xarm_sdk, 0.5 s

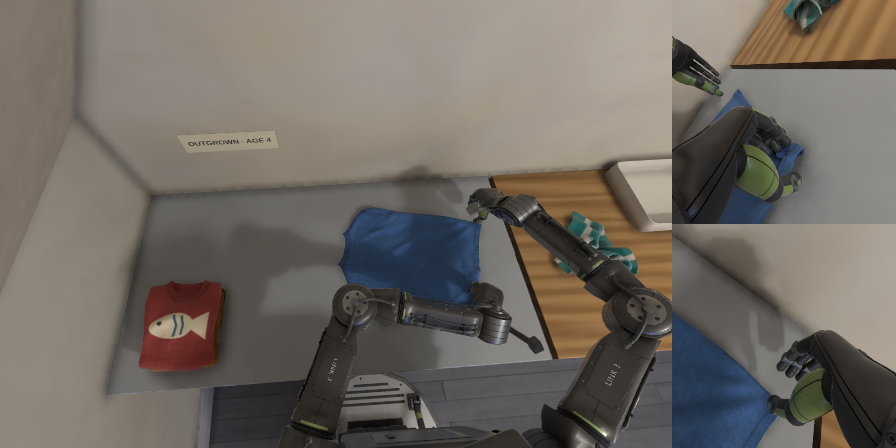R 647 -315 55, 0 0 -100, 100 -6 0, 32, tips 14 23 124, 21 71 126, 4 70 125, -12 70 122, -28 72 109. L 364 -265 29, 0 0 -100, -81 58 0, 36, tips 15 -21 124, 21 -72 126, 4 -72 125, -12 -72 122, -28 -75 110. Base. Camera 181 147 920, 46 -3 -89, -6 -100 0
right.set_servo_cartesian([646.6, -314.6, 54.6, -179.8, 0.3, 86.3])
right.set_gripper_position(285)
right.move_thumb(14.4, 23.0, 124.1)
right.move_index(21.2, 70.5, 125.5)
right.move_middle(4.0, 69.8, 125.3)
right.move_ring(-12.1, 70.3, 121.7)
right.move_little(-27.6, 72.2, 109.1)
left.set_servo_cartesian([363.6, -264.9, 28.6, -180.0, -0.1, -125.7])
left.set_gripper_position(316)
left.move_thumb(15.1, -21.3, 124.2)
left.move_index(21.3, -71.9, 125.7)
left.move_middle(3.6, -72.1, 124.8)
left.move_ring(-12.3, -72.3, 121.7)
left.move_little(-27.6, -74.7, 109.7)
base.move(0.0, 0.0, 0.0)

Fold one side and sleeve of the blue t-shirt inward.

right.set_servo_cartesian([644.5, -314.4, 57.6, -179.6, 0.3, 85.5])
right.set_gripper_position(277)
right.move_thumb(15.0, 23.7, 124.6)
right.move_index(21.1, 70.4, 125.6)
right.move_middle(4.0, 69.1, 125.4)
right.move_ring(-12.1, 70.4, 121.6)
right.move_little(-27.5, 71.8, 108.8)
left.set_servo_cartesian([363.6, -264.6, 44.4, -179.9, 0.1, -125.9])
left.set_gripper_position(318)
left.move_thumb(15.0, -21.0, 124.4)
left.move_index(21.3, -71.8, 125.7)
left.move_middle(3.6, -72.8, 124.7)
left.move_ring(-12.5, -72.6, 121.9)
left.move_little(-27.5, -74.9, 109.7)
base.move(0.1, -0.1, 0.0)
